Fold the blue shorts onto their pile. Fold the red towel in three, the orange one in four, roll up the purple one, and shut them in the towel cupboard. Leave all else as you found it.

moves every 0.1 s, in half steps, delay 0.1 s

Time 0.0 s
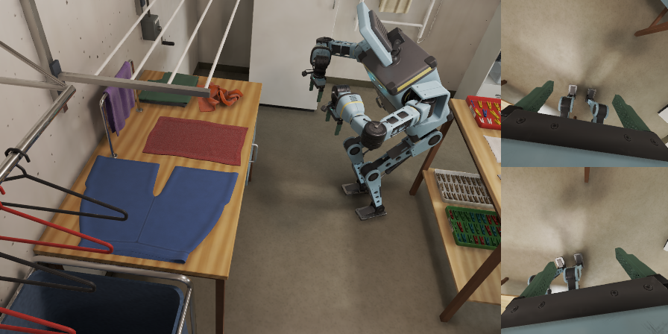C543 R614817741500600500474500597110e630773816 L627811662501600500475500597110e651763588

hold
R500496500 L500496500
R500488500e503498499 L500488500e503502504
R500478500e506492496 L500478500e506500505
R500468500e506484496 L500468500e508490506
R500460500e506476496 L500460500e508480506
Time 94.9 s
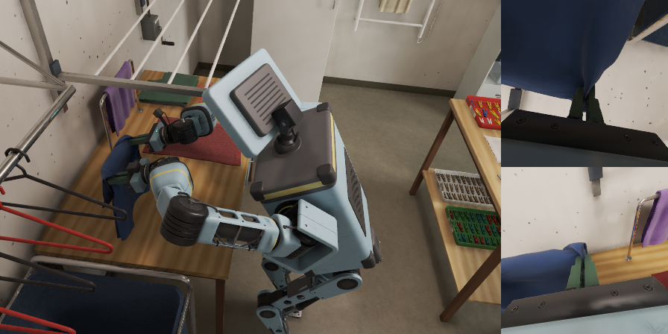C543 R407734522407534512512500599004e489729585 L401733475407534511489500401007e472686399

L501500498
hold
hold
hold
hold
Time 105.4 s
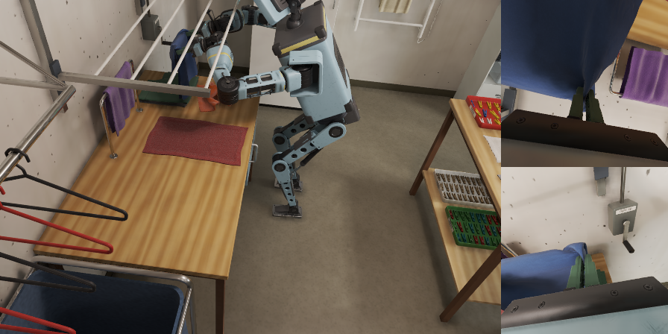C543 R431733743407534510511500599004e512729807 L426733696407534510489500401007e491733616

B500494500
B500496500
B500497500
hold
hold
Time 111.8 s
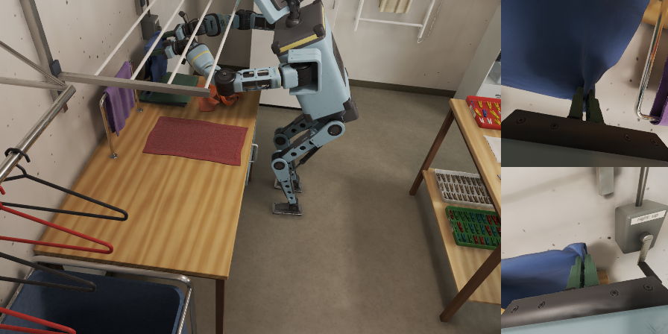C543 R398743750406531511512500599004e505732797 L392742704406532511488500401007e487735635

R560520495501500494500 L561518493500500496500
R537512497 L536512495
hold
hold
L500500500
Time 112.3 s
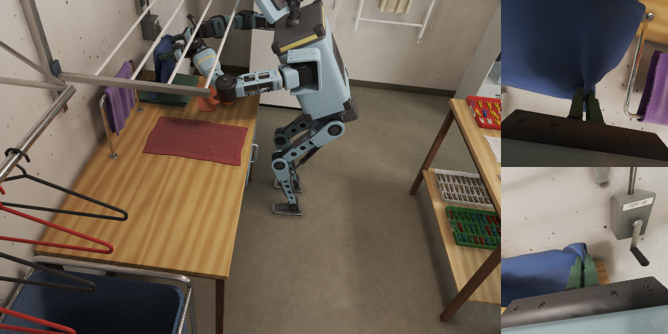C543 R408746749407534511512500599004e508735803 L402745702407534512488500401007e489738628

hold
hold
hold
hold
hold
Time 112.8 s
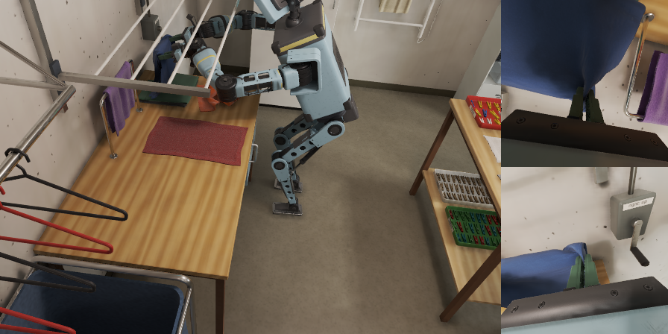C543 R408746749407534511512500599004e508735803 L402745702407534512488500401007e489738628

hold
hold
hold
hold
hold
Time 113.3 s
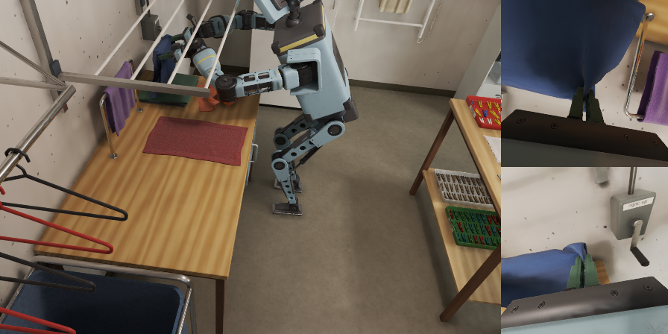C543 R408746749407534511512500599004e508735803 L402745702407534511488500401007e489738628

hold
hold
hold
hold
hold
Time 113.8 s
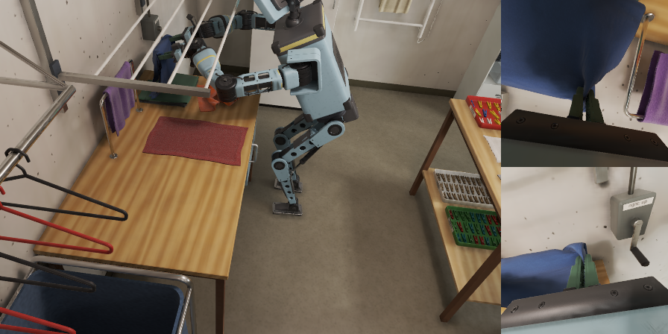C543 R408746749407534511512500599004e508735803 L402745702407534511488500401007e489738628

hold
hold
hold
hold
hold
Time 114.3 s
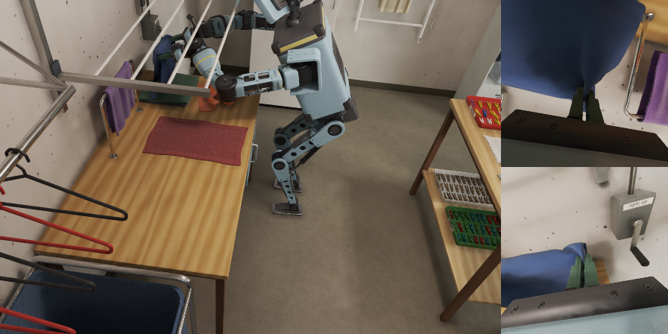C543 R408746749407534511512500599004e508735803 L402745702407534511488500401007e489738628

hold
hold
hold
hold
hold
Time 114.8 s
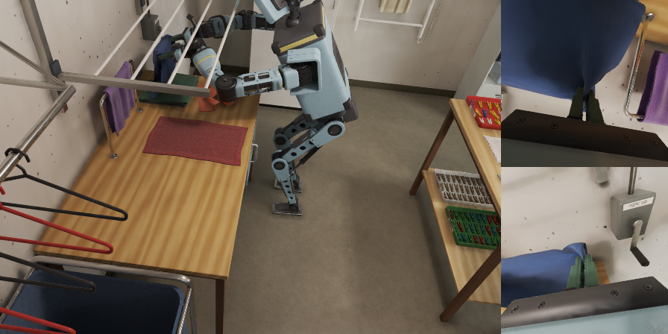C543 R408746749407534511512500599004e508735803 L402745702407534511488500401007e489738628

hold
hold
hold
R504502500 L503502499
R521512499498502499500 L520512496499500497500
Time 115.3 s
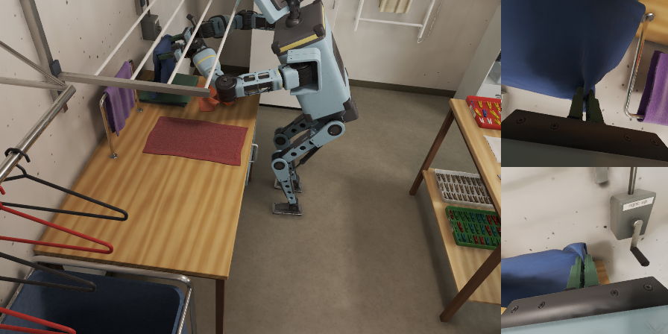C543 R408746749407534511512500599004e508735803 L402745702407534512488500401007e489738628

R537522497499502497500 L537522496
R544526496e512510521 L546528495499500497500
R546526497499502497500 L547528494499500497500
R546528497 L545528494499500497500
R544530496500500496500 L545528494500498496500
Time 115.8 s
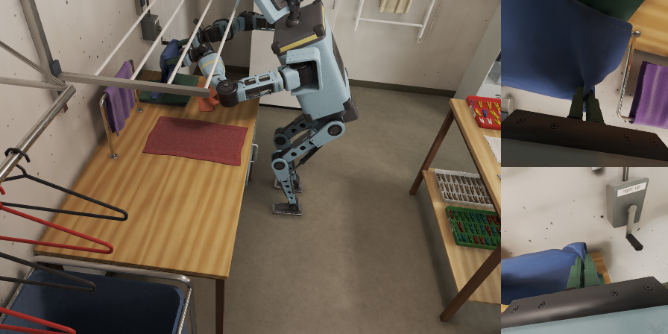C543 R418752748407536511512501599004e510737806 L413751701408536512488500401007e490742623

R540534495499500493500 L540532495499498493500
R537538496499502488500 L537538496498500490500e506508487
R535540497499502488500 L536542495497500488500
R535540497499500488500 L536540495498500486500
R537542497499500488500e507508508 L535540497500500487500
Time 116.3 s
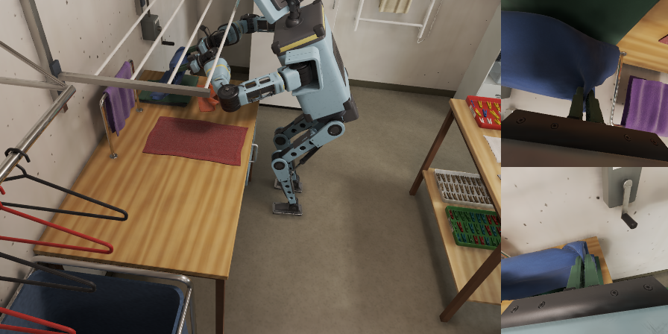C543 R429762747411544511512501599004e513742809 L423761700411544510488499401007e492746620

R535542497500500487500 L535542497499500488500
R533550496498500481500 L535550497497500483500
R533558496497502479500 L533558496497500479500
R532560497498502477500 L533560496498500477500
R531562495499500475500e504514500 L531564495499500475500
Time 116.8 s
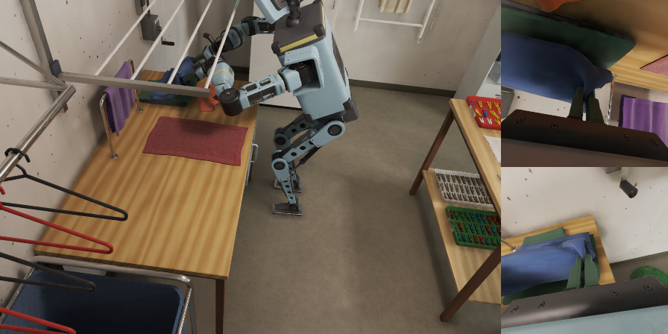C543 R438775746419557510513501599004e515746810 L432774699419558509488500401007e494750618

R526564497496500471500e501510498 L526566497497500470500
R520562496495500469500e499510493 L519562498495500469500
R512542499497500479500 L512540499497500479500
R504514500500500491500 L504512500
hold
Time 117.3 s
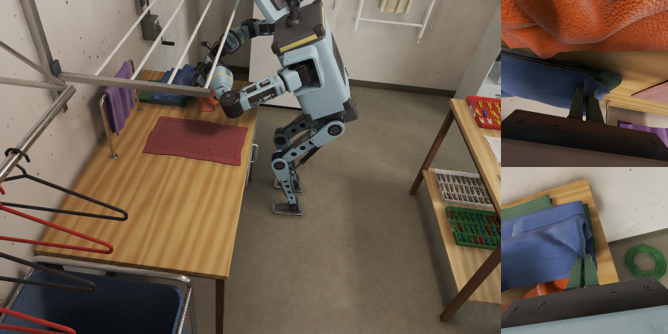C543 R443789745433574508512501599004e516749809 L438788698434574508488500401007e495754619

hold
R500498500 L500500500
hold
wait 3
R500502504499500497510 L500504496499500497510
R500506509500500496520 L500506491500500496517
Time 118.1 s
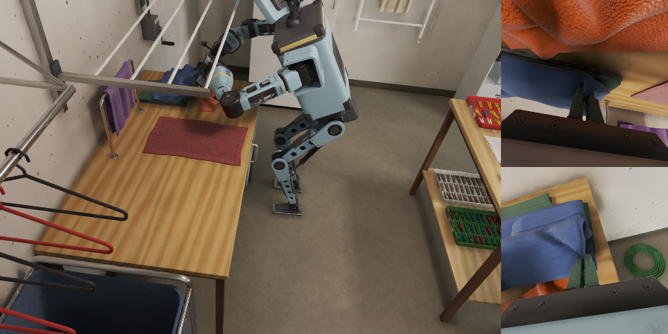C543 R443789745434574508512500599005e516749809 L438788698434574508488500401011e495754619

R501508512500500496500 L498506490500500496500
R502506514500500496513 L496506489500500496513
R503502521500500496500 L498504481500500496500
R503498526500500496513 L499500473500500496513
R505498527500500496500 L500498471500500496500
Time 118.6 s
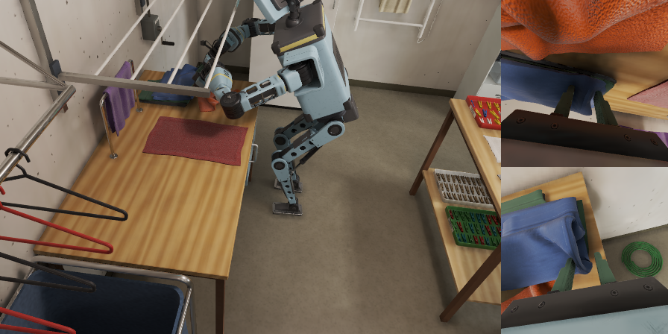C543 R444790749437577508512500599044e517749812 L437790694437577507488500401043e496753617

R508494526500500496510 L500494471500500496511
R514476518498500495500 L508476479498500495500
R520456505499500493510e499472513 L518458491499500493509
R523446498499500493500e494466508 L521450497499500493500
R523448493499500493505 L522452495501498494500
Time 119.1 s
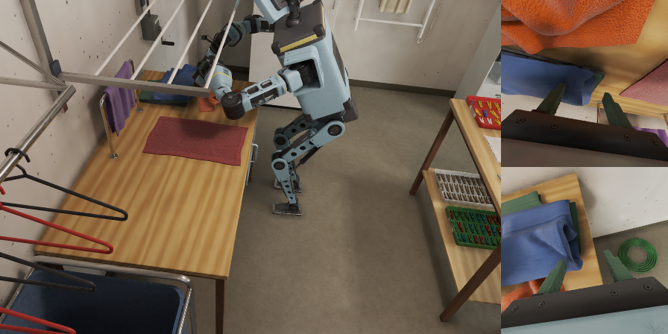C543 R447784754441580507512500599070e519746816 L440783689441580507488500401069e497750612

R519460483499500488500 L518458495509488495500
R517474468500500487505 L515470496516476494504
R516480461499498484500 L512474494519472493500
R515480463499500484505 L512474494518472495500
R515480463499500484500 L513474495520470496500
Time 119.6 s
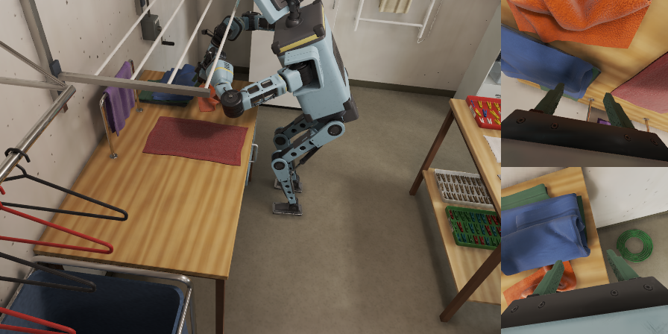C543 R452775747451587506512500599084e515740813 L444774687444583507505511401073e496747611

R516482461498500486505 L512474497520470496503
R516480461498500486500 L512474494518472495500
R517480464499500484505 L513474495518472495500
R517480464499500484500 L513474495520470496500
R515480463498500486505e482480467 L513474495519470498503
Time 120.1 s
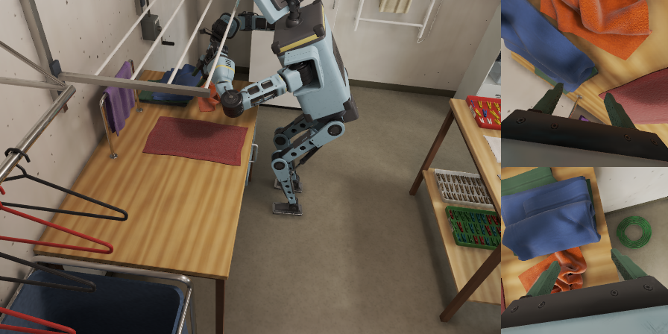C543 R457769737464593505512500599095e509737803 L448766686446584506532527409076e496748612

R515480463496500485500e483470470 L512474494517472497500e496494503
R516482466498500486500e486464473 L511476496517474497500e496484498
R510490478500500491500e491476482 L506484496511484496500e497486496
R503496493
R500500500
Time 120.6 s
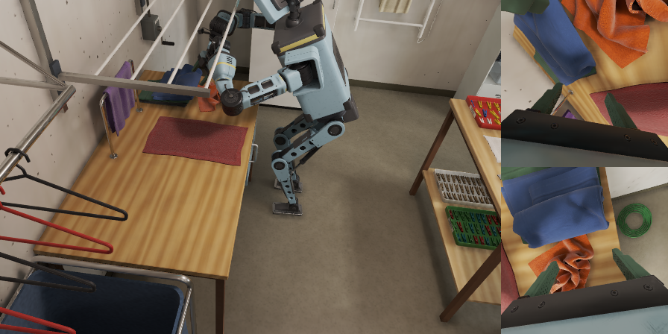C543 R460765729474596503512500599100e505730796 L450761684448585506551537422079e495746612

hold
R495500502500500500494 L496500503499502502496
R472502513501500503500 L475504515493510501500
R447504524499500506491 L451508528486522502496
R432504532500500509500 L442512534484526501500
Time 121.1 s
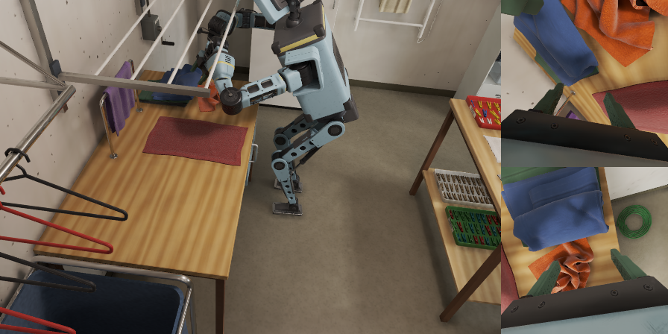C543 R456765731473596504512500599089e505730796 L447761687447585506547535419072e494745614

R432504532500500509494 L442512534483528503496
R433502530499500511500 L442510534483528503500
R433502530499500511494e498490499 L442508534483528503496
R432504532502500510500 L442510534483528503500
R433504530502500510494 L442510534483528503496
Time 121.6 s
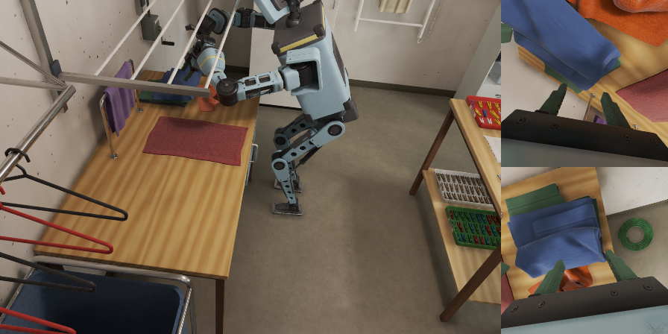C543 R438766739465593504512500599076e505729796 L431764696447585506523521405064e490741624

R434504528500500509500 L443512533483528503500
R434504528499500511497 L443514533483526503500
R439518526500500509500 L442530528486524502500
R444532525500500509497 L445546523486522502496
R448540522500500509500 L447558519488520503500
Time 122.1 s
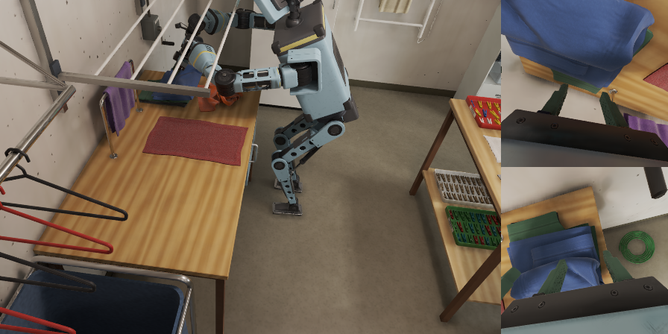C543 R420770747458590505512501599064e504730793 L415770705447585506499507400056e487737637

R450538521501500507500 L449556518488518501500
R470522512 L471534511493512501500
R489508504501500503500 L491510505
hold
L500500500
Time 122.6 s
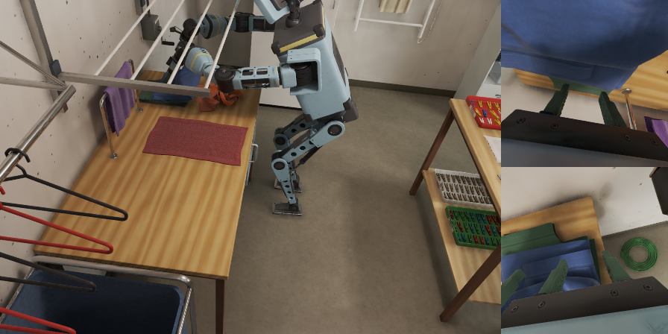C543 R412776751454589505512500599064e503733789 L407779708447585506488500401056e487739647

R500502500500500500495 L499504502502500501495
R497518496 L496516505504502500500
R494536493500500500492 L492530507505504498494
R492546489e499514484 L491538509508506497500
R491544491 L491538509508506497500
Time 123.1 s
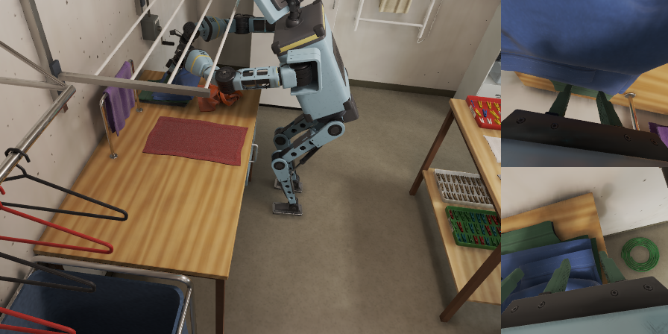C543 R411781750454589505512500599054e503735788 L406783709448585510486503401046e488740647

R495536496 L496532505
R499530497 L501528503502500501500
R500526500 L502524501
R500526500 L500524500
R500516500 L500516500
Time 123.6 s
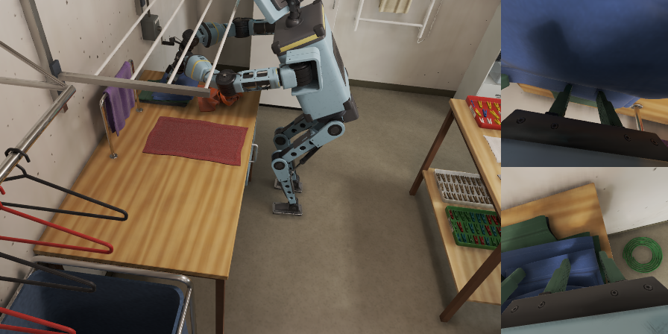C543 R411790749454588505512500599054e503738785 L405791710448584514485507401046e489744648

R500506500
hold
hold
R499502502 L500508500
R500504500 L500510500
R498504499
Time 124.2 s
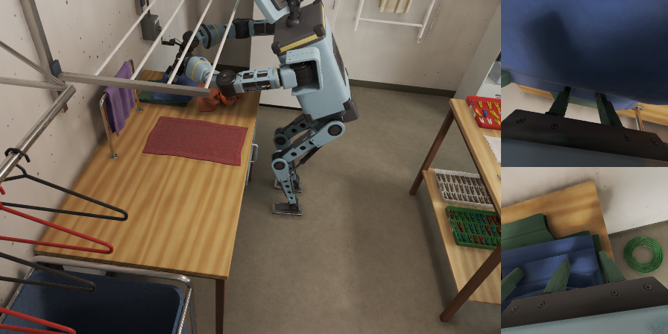C543 R411792749454588505512500599054e503740784 L405792710448584514485507401046e489745649

R498502499
hold
hold
R499504502
R499506502
L500510500
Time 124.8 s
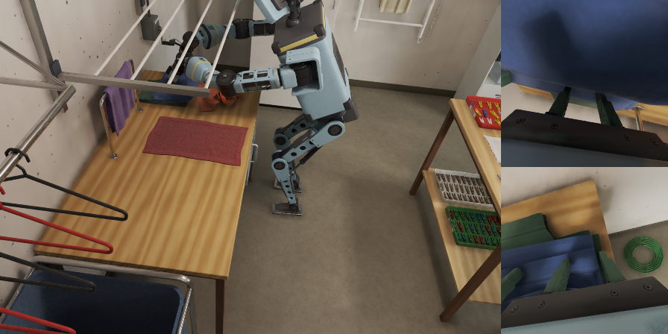C543 R411793749454588505512500599054e503740784 L405792710448584514485507401046e489745648

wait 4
R497504501
hold
hold
hold
R497504501500502500496 L500508500489496499496
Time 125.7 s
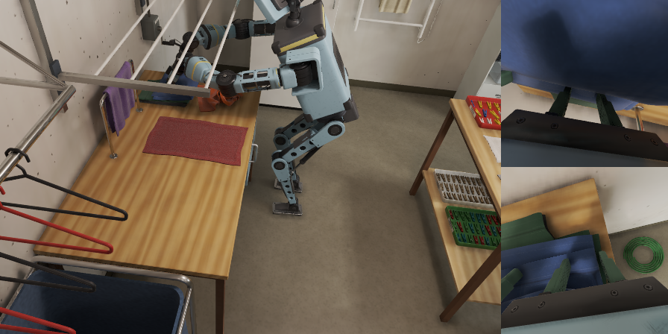C543 R410793749454588505512500599054e503740784 L405792710448584514485507401046e489745649

R498506499502502501488 L500506500481492498490
L499508497483492499500
R500504500500500500490 L499508493492496498492
R498504499500500500490 L498508495
R498504499501500498493 L497510492496498498493
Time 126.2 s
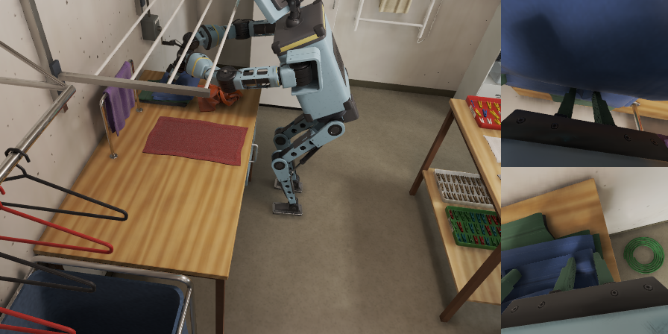C543 R410793749453588505512500599033e503740784 L405792711448585506488499401030e489743654

R499504497 L499510493
R499502497500500500490 L498510490496498498492
R499504497 L497510492
R499504497500500500490 L497510492498498499493
R498504495501502498490
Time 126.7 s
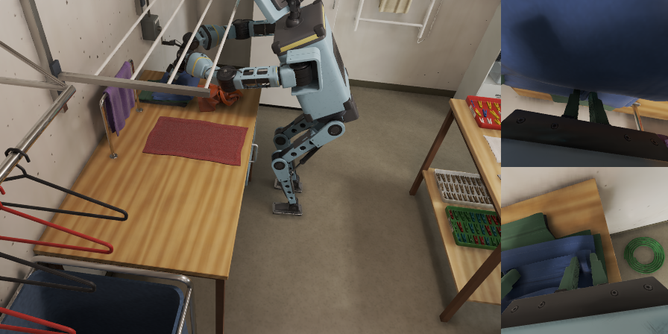C543 R410793748453588505512500599015e503740783 L405792712448585505488499401012e489743655

R499506497501502498494 L497510492496498498495
R499504497
hold
R499506502
R499506502503500499497 L498510490498500499496
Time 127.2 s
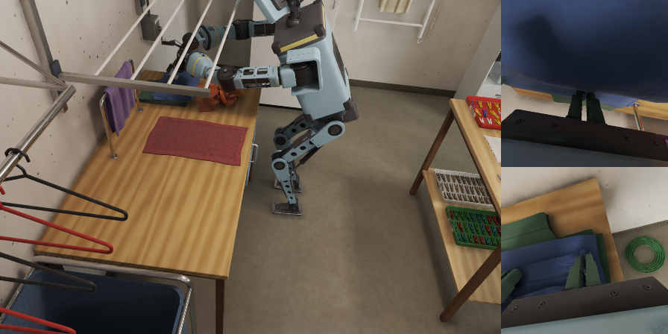C543 R410793747453588505512501599007e503740782 L405792712448585505488499401009e489743655

hold
hold
hold
hold
R491492505502502505500 L491498491496498503500
R483480508501502512500 L483486490498498508500
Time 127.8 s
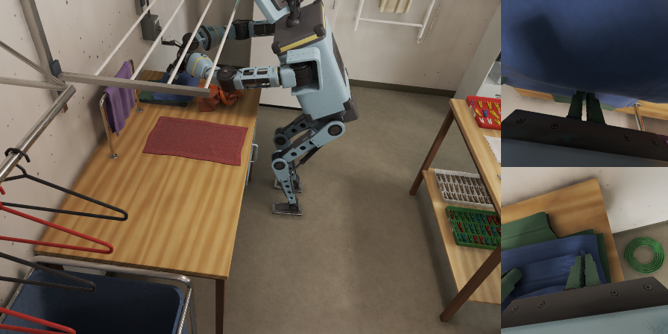C543 R410793747453588506512500599005e503740782 L405792712447585506488499401009e489743655

R480472510501500516500 L478478490499498511500
R480470510503500517500 L477476492500498513500
R474476512505502518500 L473482492499498515500
R470486512505502518500 L468492492499498517500
R468492511504502520500 L466496493499498517500
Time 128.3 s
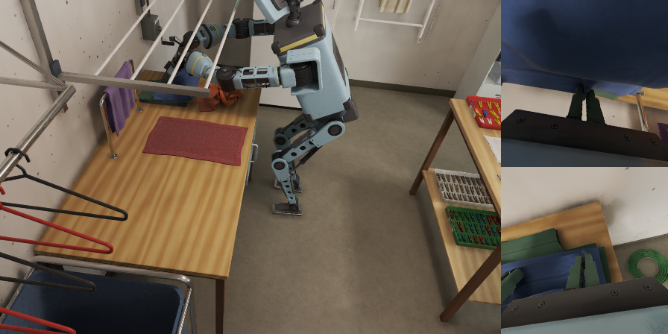C543 R404787747440580507512501599005e503739784 L400787712438578507488500401009e489742654

R468492511504502520500e499496497 L465496495499498517500
R467490513504502520500 L465496495500498518500
R468488511502502519500 L469496494500498518500
R480494510 L482500491
R491498509503502504500
